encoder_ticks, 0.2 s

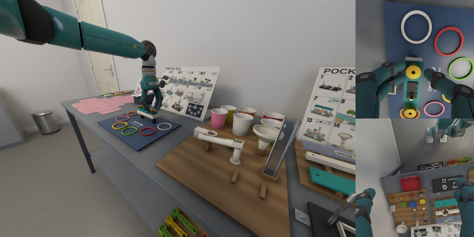R joints 99 103 -55 124 124 -106 -39, 285 -332 370, 0 0 -100, 0 100 0, 126, tips 0 -75 146, 12 74 147, -12 74 147. L joints 51 82 -48 77 -91 82 -165, 456 528 87, 0 0 -100, -99 -15 0, 29, tips 0 23 146, 12 -22 146, -12 -22 147. Torso joints 481. Base. Head 46 24. Camera 173 66 270, 64 66 -41, 72 -70 0
3171,3224,1427,3463,3462,838,1606,126,0,-75,146,12,74,147,-12,74,147,2628,2976,1507,2926,1017,2978,172,29,0,23,146,12,-22,146,-12,-22,147,481,0,0,2048,2570,2321

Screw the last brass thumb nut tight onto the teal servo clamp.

3171,3224,1427,3462,3462,838,1606,126,0,-75,146,12,74,147,-12,74,147,2630,2978,1510,2929,1016,2983,419,29,0,23,146,12,-23,146,-12,-22,147,481,0,0,2048,2569,2321
